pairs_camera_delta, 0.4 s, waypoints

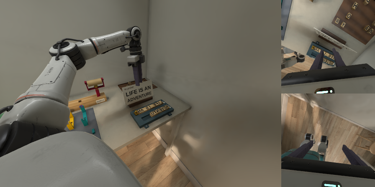R 272 229 62, 0 83 56, 70 40 -59, 128. L -10 -71 593, 10 86 51, 36 -51 78, 39. Base. Head 45 34. Camera 451, 0 -83 -56

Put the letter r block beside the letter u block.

R: position x=+0 y=+0 z=+0 | L: position x=-19 y=-36 z=+29 rotation rx=+0.3 ry=-22.1 rz=-24.1 | base forward=+0 left=+0 turn_left=+0.0 | head pan=-0.1 tilt=+0.0
